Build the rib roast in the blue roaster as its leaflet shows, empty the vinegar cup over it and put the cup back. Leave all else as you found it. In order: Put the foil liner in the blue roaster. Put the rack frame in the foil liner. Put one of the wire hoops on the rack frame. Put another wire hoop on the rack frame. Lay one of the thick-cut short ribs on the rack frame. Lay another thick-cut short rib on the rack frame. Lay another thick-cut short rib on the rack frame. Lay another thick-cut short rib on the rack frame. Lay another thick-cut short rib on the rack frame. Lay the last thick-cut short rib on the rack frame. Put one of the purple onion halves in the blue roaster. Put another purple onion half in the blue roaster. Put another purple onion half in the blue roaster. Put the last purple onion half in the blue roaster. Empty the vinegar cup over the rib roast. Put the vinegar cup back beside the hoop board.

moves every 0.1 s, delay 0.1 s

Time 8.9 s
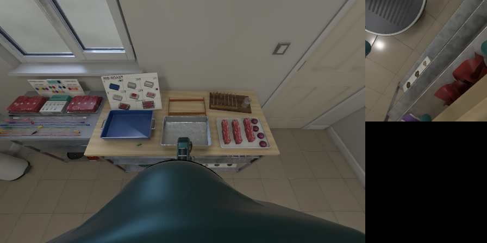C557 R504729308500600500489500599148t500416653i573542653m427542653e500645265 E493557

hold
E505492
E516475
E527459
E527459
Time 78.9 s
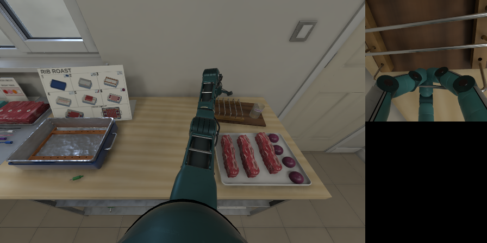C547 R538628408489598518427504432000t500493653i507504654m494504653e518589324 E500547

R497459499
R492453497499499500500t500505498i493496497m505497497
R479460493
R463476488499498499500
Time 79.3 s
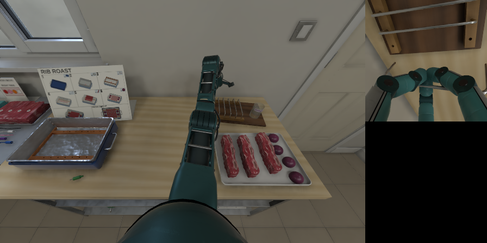C547 R536612408489598518427504431000t500493653i507504654m493504653e517582326 E500547

R451491485499496499500i494496497m504498498
R447498484500496499500
R447501482500497499500
R447501481499497499500i493496496m505497497
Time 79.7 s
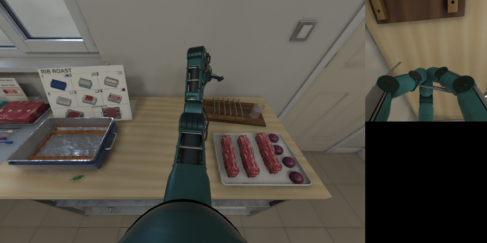C547 R518605402489598517430505428000t500493654i507504654m493504653e507588326 E500547

R448501481499496500500
R448501481500496500500t500506497m506497497
R448501480500497500500i492496496
R449500480500498500500
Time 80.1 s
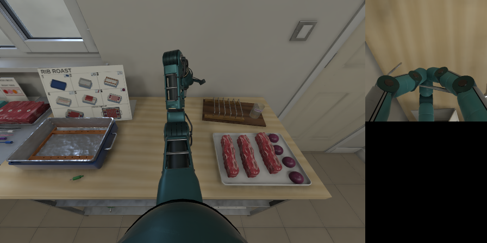C547 R495605394490598517434506425000t500493654i507504654m493504653e494595323 E500547

R449501479501498500500i493496496
R449500479501497500500t500505497m505497497
R450501478500497500500t500504498i494497497m504498498
R451500477501498500500t500505498
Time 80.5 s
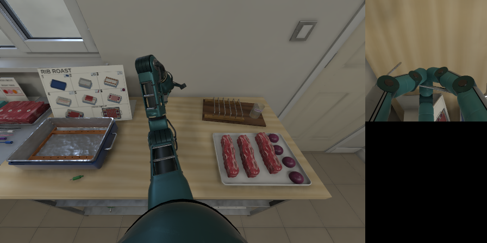C547 R476605386489598518436507423000t500493654i507504654m493504653e480600319 E500547

R451500477501498501500i493496496m505497497
R451500476501498501500i494496496
R451500476501498501500i494497497m504498498
R451500475501498501500
